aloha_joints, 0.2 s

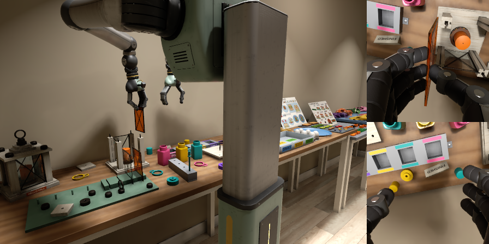R joints 112 38 -117 110 -72 12 86, 505 -197 328, 0 0 -100, 27 96 0, 84, tips 0 -51 145, 23 49 147, 0 51 147, -23 49 147. L joints 101 16 -105 91 -70 12 74, 540 9 309, -1 -14 -99, 5 99 -14, 0, tips 0 8 144, 23 -6 146, 0 -6 146, -23 -5 146. Torso joints 922. Base. Camera -416 543 426, 74 -65 -18, -66 -75 -2
[1.760, 0.274, -1.841, 1.586, -1.216, 0.216, 1.285, 0.00, 0.000, 0.008, 0.144, 0.023, -0.006, 0.146, 0.000, -0.006, 0.146, -0.023, -0.005, 0.146, 1.963, 0.656, -2.037, 1.914, -1.258, 0.217, 1.498, 0.67, 0.000, -0.051, 0.145, 0.023, 0.049, 0.147, 0.000, 0.051, 0.147, -0.023, 0.049, 0.147, 0.922, 0.000, 0.000, 0.000]

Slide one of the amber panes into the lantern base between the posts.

[1.750, 0.279, -1.856, 1.561, -1.206, 0.213, 1.251, 0.00, 0.000, -0.020, 0.125, 0.023, 0.009, 0.139, 0.000, 0.009, 0.138, -0.023, 0.012, 0.138, 1.963, 0.654, -2.037, 1.912, -1.258, 0.217, 1.498, 0.67, 0.000, -0.052, 0.145, 0.023, 0.049, 0.147, 0.000, 0.051, 0.147, -0.023, 0.049, 0.147, 0.922, 0.000, 0.000, 0.000]
